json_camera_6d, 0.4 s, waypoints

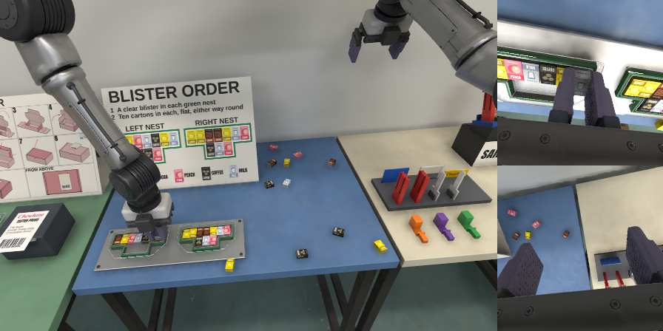R 317 -287 724, 4 48 87, 100 -8 0, 94. L -216 158 682, 6 78 63, 100 -8 0, 15. Base. Camera 576, -6 -77 -63
{"right": {"position": [0.317, -0.287, 0.724], "rotation": [-0.076, -0.871, 0.485, 0.996, -0.084, 0.004], "gripper": 0.094}, "left": {"position": [-0.216, 0.158, 0.682], "rotation": [-0.054, -0.625, 0.779, 0.997, -0.082, 0.004], "gripper": 0.015}, "base": [0.000, 0.000, 0.000]}

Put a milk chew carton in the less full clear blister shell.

{"right": {"position": [0.316, -0.287, 0.724], "rotation": [-0.076, -0.871, 0.485, 0.996, -0.084, 0.004], "gripper": 0.094}, "left": {"position": [-0.217, 0.162, 0.685], "rotation": [-0.055, -0.624, 0.779, 0.997, -0.082, 0.005], "gripper": 0.025}, "base": [0.000, 0.000, 0.000]}
